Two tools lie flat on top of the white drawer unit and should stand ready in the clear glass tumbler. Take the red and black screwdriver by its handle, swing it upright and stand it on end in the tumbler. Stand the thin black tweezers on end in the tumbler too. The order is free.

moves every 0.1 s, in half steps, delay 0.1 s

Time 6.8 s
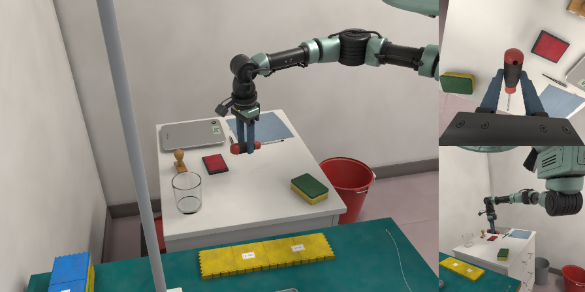C533 R511660490499600503444496583032e585595505

R449418454484498532500
R446426451484498532500
R448432450484498532500
R450440450483498534500
R451446452483498534500
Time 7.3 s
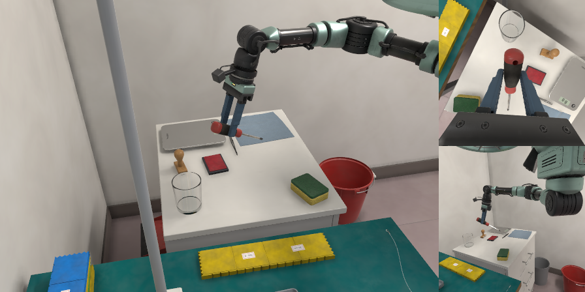C533 R498639477469594488444492583032e588588508

R451452452485498534500e507518509
R453458453485498534500e507520509
R458466454483498534500e507520510
R460470455483496534500e507528509
R460476455483498534500
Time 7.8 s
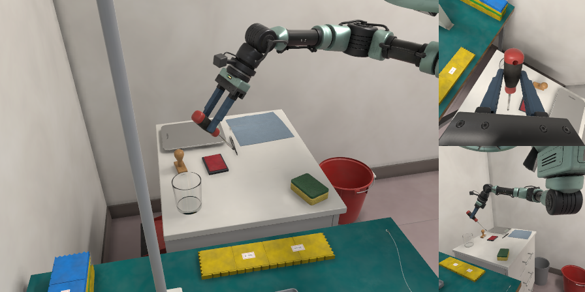C533 R485627464441576473446487583032e590592511

R461482457485498534500
R463484459485498535500
R466494460483498534500
R471498465484498530500
R477500469488498524500
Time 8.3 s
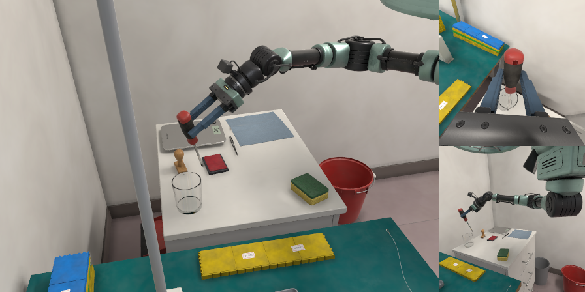C533 R474624452421549462449483584032e590602511

R483500478493498519500
R490500486495498512500
R496500495497500505500
R499500498
hold
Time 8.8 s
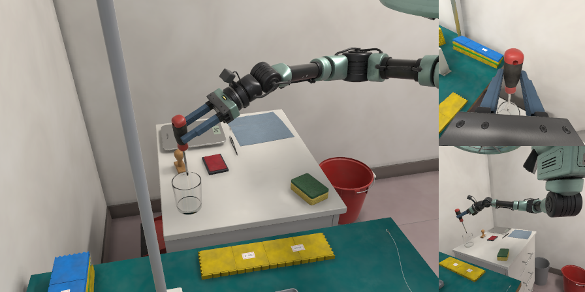C533 R471624448416537459450481585032e590610510

hold
R498508501
R496520501502500501500
R496536501507500502500
R497552503511500501500
